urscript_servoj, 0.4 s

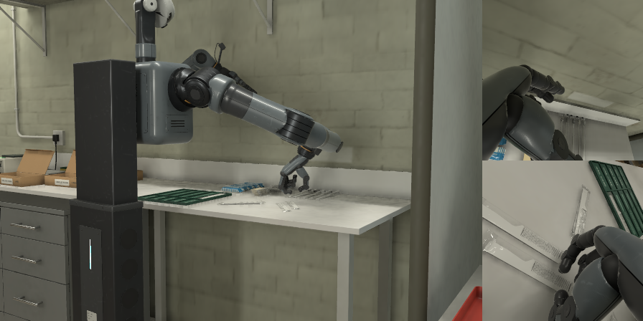R joints 28 62 -34 83 -84 83 66, 494 -271 42, 23 -6 -97, -54 83 -18, 11, tips 17 27 108, 26 65 109, 6 44 75, -13 40 66. L joints 57 48 -19 100 -109 77 -87, 591 22 418, 7 -86 -51, -90 -28 35, 96, tips 17 13 122, 29 -106 123, 6 -107 125, -18 -107 121. Torso joints 751. Base. Camera -1078 -1301 308, 77 63 -8, 63 -78 0
servoj([0.4844, 1.0818, -0.6021, 1.4479, -1.4695, 1.4573, 1.1594]) # right
rq_move(226) # right
set_thumb([0.017, 0.027, 0.108]) # right
set_index([0.026, 0.065, 0.109]) # right
set_middle([0.006, 0.044, 0.075]) # right
set_ring([-0.013, 0.040, 0.066]) # right
servoj([0.9938, 0.8433, -0.3331, 1.7375, -1.9094, 1.3390, -1.5176]) # left
rq_move(0) # left
set_thumb([0.017, 0.013, 0.122]) # left
set_index([0.029, -0.106, 0.123]) # left
set_middle([0.006, -0.107, 0.125]) # left
set_ring([-0.018, -0.107, 0.121]) # left
set_torso([0.751])
set_base([0.000, 0.000, 0.0000])

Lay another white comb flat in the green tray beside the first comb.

servoj([0.5118, 1.0293, -0.6536, 1.3304, -1.4301, 1.5526, 1.1569]) # right
rq_move(228) # right
set_index([0.025, 0.065, 0.109]) # right
set_middle([0.006, 0.044, 0.074]) # right
